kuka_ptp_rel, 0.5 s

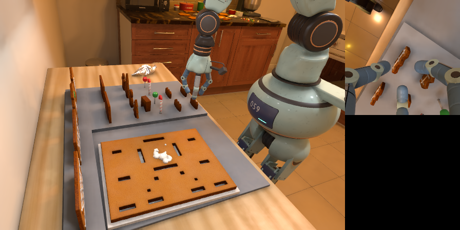R joints 19 24 134 6 17 -27, 324 -116 79, 1 0 -100, 100 4 1, 41, tips 0 -28 147, 25 14 146, -24 14 146. Torso joints 311. Base. Camera 706 514 447, -36 -75 -55, -92 37 10

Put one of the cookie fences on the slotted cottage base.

PTP_REL {A1 -0.84, A2 0.27, A3 0.55, A4 -0.70, A5 -1.04, A6 2.81}
